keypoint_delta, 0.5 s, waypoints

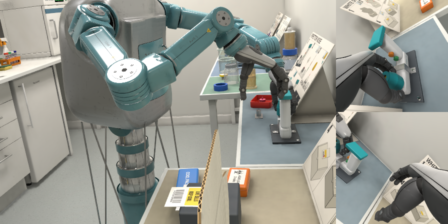R 222 258 936, 0 100 0, 99 0 -15, 80, tips 15 -1 125, 24 94 126, 7 94 126. L 340 380 1155, 0 100 1, -30 -1 95, 46, tips 16 -17 124, 23 -77 125, 6 -77 125. Base. Camera 450, -3 29 96, 99 11 0

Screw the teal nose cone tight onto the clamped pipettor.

R500500500505500500496500501t500501500i500500500m500500500 L502499500460500450540500549t500500500i500500500m500500500 B500500500
